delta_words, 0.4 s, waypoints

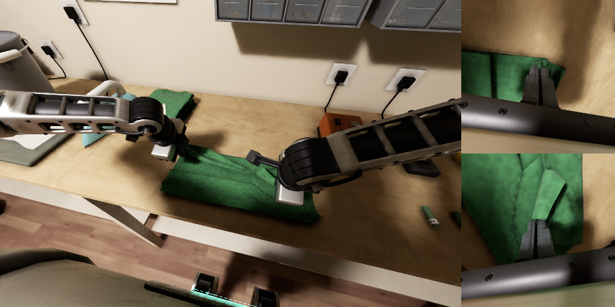R 134 385 222, 8 93 35, 20 -36 91, 2. L -157 396 348, 7 94 34, 20 -35 92, 2. Base. Head 12 49. Camera 427, 0 76 66, 100 0 0

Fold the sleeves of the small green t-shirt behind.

R down 10 near 1 tipaway 0 open 2 L down 4 tipaway 1 open 1 B500500500 E500500
